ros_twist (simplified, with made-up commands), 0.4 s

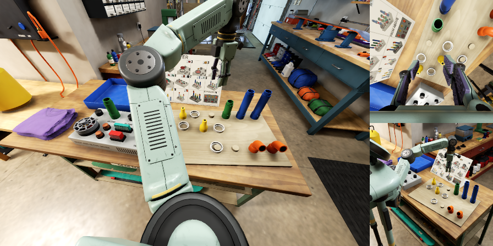R 778 -51 258, -1 0 -100, -84 -54 0, 56. Base. Camera 236 12 519, 69 11 -72, 16 -99 0

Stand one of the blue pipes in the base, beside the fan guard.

twist: {linear: {x: 0.056, y: -0.231, z: 0.002}, angular: {x: -0.01, y: 0.00, z: -0.11}}
gripper: {position: 0.056}
cmd_vel: {linear: {x: 0.000, y: 0.000}, angular: {z: 0.000}}
